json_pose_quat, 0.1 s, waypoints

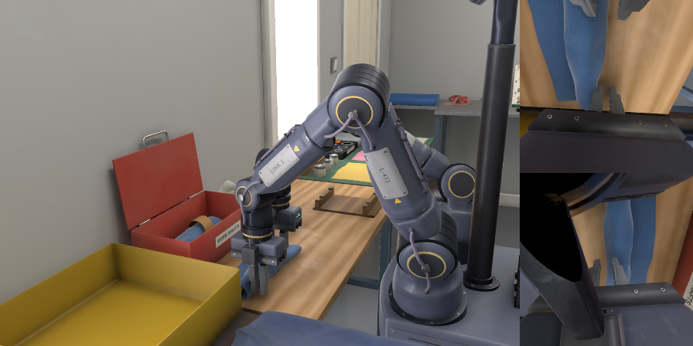R 404 166 49, 0 0 -100, 100 0 0, 21. L 395 278 19, 0 0 -100, -100 0 0, 11. Camera -61 1112 560, 45 -85 -28, -89 -46 -4
{"right": {"position": [0.404, 0.166, 0.049], "rotation": [0.001, -0.707, -0.707, 0.001], "gripper": 0.021}, "left": {"position": [0.395, 0.278, 0.019], "rotation": [0.001, -0.708, 0.706, 0.001], "gripper": 0.011}}

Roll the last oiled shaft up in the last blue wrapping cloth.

{"right": {"position": [0.409, 0.166, 0.048], "rotation": [0.002, -0.707, -0.707, 0.001]}, "left": {"rotation": [0.001, -0.709, 0.706, 0.000]}}
